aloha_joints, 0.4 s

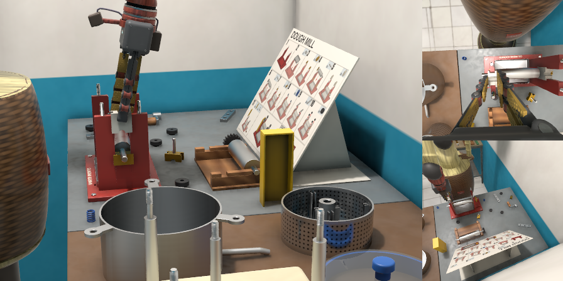R joints 17 -4 42 113 -3 41 -8, 347 -108 174, -21 2 -98, 11 99 0, 20. Torso joints 265. Camera 126 -1412 523, 28 91 -30, 95 -30 -1
[0.301, -0.068, 0.732, 1.978, -0.058, 0.709, -0.142, 0.15, 0.265]

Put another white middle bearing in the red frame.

[0.304, -0.009, 0.783, 1.955, -0.066, 0.620, -0.134, 0.09, 0.265]
